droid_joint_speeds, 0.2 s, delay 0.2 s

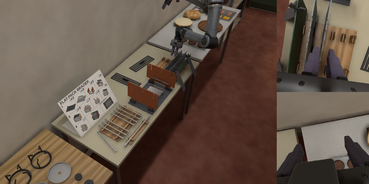R joints -19 -7 25 132 9 -89 -5, 336 -417 344, 34 -20 -92, -50 -87 0, 94. L joints 0 37 -61 112 3 -90 -58, 269 183 180, 19 29 -94, 87 -49 3, 20. Torso joints 772. Base. Camera 460 1921 1389, 5 -72 -69, -100 -6 0

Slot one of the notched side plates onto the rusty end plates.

[0.00, 0.00, 0.00, 0.00, 0.00, 0.00, 0.00, 0.00, 0.09, -0.08, -0.15, -0.31, -0.01, 0.21, 0.11, 0.78, 0.000, -0.001, -0.001, 0.00]
